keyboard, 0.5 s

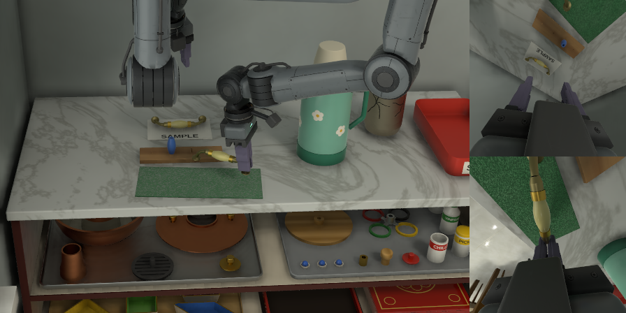R 57 982 1571, 14 99 -2, 30 -2 95, 7. L -124 798 1719, 0 96 29, -87 15 -48, 60. Base. Camera 1043, 2 52 85, 100 -3 0

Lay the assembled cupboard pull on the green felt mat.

R> d1 f34 s2 k3 q2 l2 z27
